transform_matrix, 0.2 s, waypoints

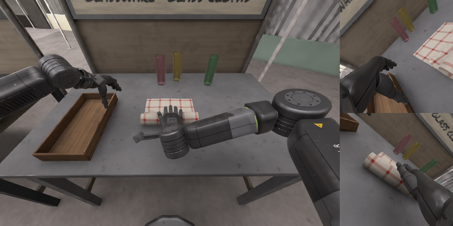R 497 7 33, 30 0 -95, 95 1 30, 29, tips 55 104 74, 27 143 97, 5 153 102, -18 144 97, -40 122 86. L 607 259 129, 13 -4 -99, -96 25 -14, 95, tips 15 8 124, 21 -101 126, 4 -102 125, -13 -102 122, -28 -101 104. Base. Head 0 36. Camera 160 2 472, 71 0 -71, 0 -100 0
right matrix: -0.013 0.954 0.301 0.497 1.000 0.013 0.004 0.007 0.000 0.301 -0.954 0.033; gripper: 0.029; thumb: 0.055 0.104 0.074; index: 0.027 0.143 0.097; middle: 0.005 0.153 0.102; ring: -0.018 0.144 0.097; little: -0.040 0.122 0.086
left matrix: -0.255 -0.958 0.133 0.607 -0.967 0.252 -0.037 0.259 0.002 -0.138 -0.990 0.129; gripper: 0.095; thumb: 0.015 0.008 0.124; index: 0.021 -0.101 0.126; middle: 0.004 -0.102 0.125; ring: -0.013 -0.102 0.122; little: -0.028 -0.101 0.104
base: 0.000 0.000 0.000
head: 0.000 0.628

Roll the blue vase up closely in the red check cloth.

right matrix: -0.004 0.950 0.311 0.494 1.000 0.002 0.004 0.009 0.003 0.311 -0.950 0.013; thumb: 0.055 0.104 0.075; middle: 0.005 0.154 0.100; ring: -0.018 0.145 0.097; little: -0.040 0.123 0.086
left matrix: -0.255 -0.958 0.134 0.606 -0.967 0.252 -0.037 0.258 0.002 -0.139 -0.990 0.129; thumb: 0.015 0.009 0.124; index: 0.021 -0.102 0.126
